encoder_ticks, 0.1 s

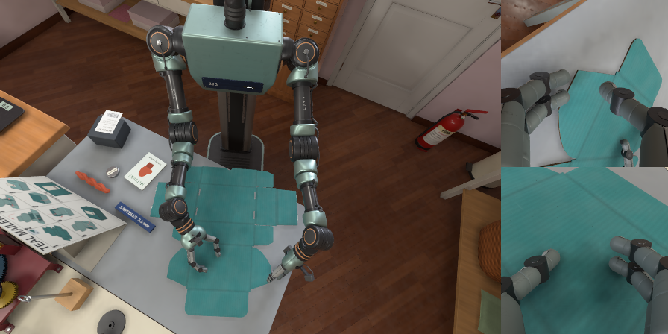R joints 34 -10 63 30 -56 32, 728 -22 21, 60 57 -57, 74 -66 13, 50, tips 0 -34 145, 12 33 146, -12 33 146. L joints 52 8 44 35 -70 116, 764 210 37, 47 -44 -77, 41 -66 63, 30, tips 0 24 145, 12 -22 147, -12 -23 146. Torso joints 633. Base. Camera 778 68 914, -44 3 -90, -7 100 7
2438,1936,2770,2393,1408,2416,50,0,-34,145,12,33,146,-12,33,146,2638,2133,2552,2449,1251,3368,30,0,24,145,12,-22,147,-12,-23,146,633,0,0,2048

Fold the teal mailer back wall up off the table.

2437,1934,2746,2378,1425,2404,55,0,-40,147,12,32,147,-12,32,147,2643,2123,2533,2442,1266,3366,30,0,24,145,12,-23,147,-12,-23,147,633,0,0,2048
